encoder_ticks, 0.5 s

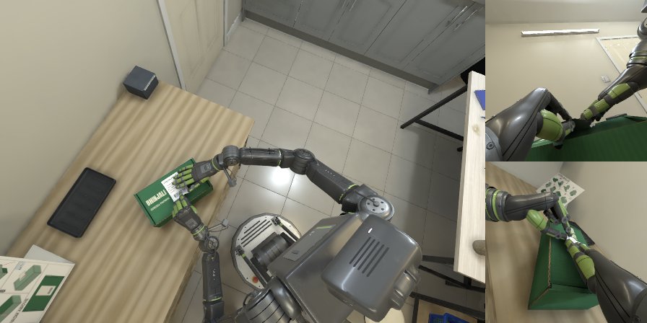R joints 58 4 -62 71 69 -52 -17, 517 154 909, 0 24 -97, 35 91 23, 29, tips 56 104 74, 27 143 97, 4 153 102, -18 145 98, -40 123 85. L joints -8 36 -20 115 -91 -36 129, 499 247 971, 95 -12 -28, -30 -22 -93, 0, tips 17 -37 124, 17 -48 124, 6 -45 63, -10 -43 56, -22 -42 51. Torso joints 435. Base. Camera 274 205 1885, 20 -26 -94, -60 -80 9
2713,2097,1338,2860,2837,1453,1858,29,56,104,74,27,143,97,4,153,102,-18,145,98,-40,123,85,1959,2460,1816,3358,1018,1638,3516,0,17,-37,124,17,-48,124,6,-45,63,-10,-43,56,-22,-42,51,435,0,0,2048

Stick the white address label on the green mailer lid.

2712,2092,1333,2843,2836,1449,1854,28,53,103,76,27,140,100,4,151,105,-18,144,99,-40,123,85,1958,2466,1820,3360,1024,1642,3519,0,17,-50,119,18,-41,121,6,-44,63,-11,-43,56,-21,-42,51,435,0,0,2048
